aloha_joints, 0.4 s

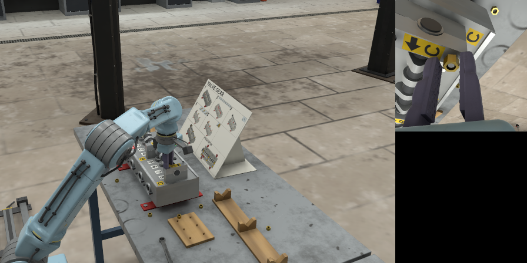R joints 15 35 59 85 -58 93 -111, 544 187 183, -1 0 -100, -78 -63 1, 20. Torso joints 438. Base. Camera 83 -1005 922, 39 81 -43, 90 -43 1
[0.260, 0.603, 1.028, 1.478, -1.005, 1.629, -1.939, 0.28, 0.438, 0.000, 0.000, 0.000]

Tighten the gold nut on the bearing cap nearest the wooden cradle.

[0.262, 0.619, 1.048, 1.465, -1.032, 1.645, -2.133, 0.28, 0.438, 0.000, 0.000, 0.000]
